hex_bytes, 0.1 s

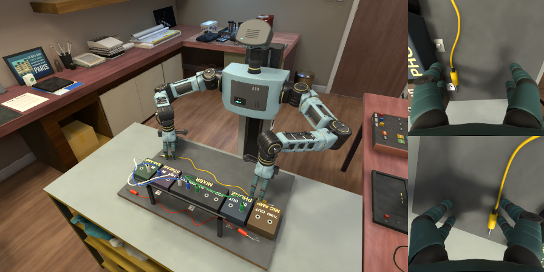R -193 743 860, 0 100 0, -2 0 -100, 80, tips 19 -48 131, 19 48 131, -19 48 131, -19 -48 131. L 206 720 601, 0 100 0, 53 0 85, 112, tips 19 66 131, 19 -66 131, -19 -66 131, -19 66 131. Base. Camera 777, -3 61 79, 100 4 0

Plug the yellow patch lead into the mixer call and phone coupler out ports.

7F57EB80180080080049A80080080080080080080080080080080080080384082A800800800000800800800800800800800800800800800800800800800
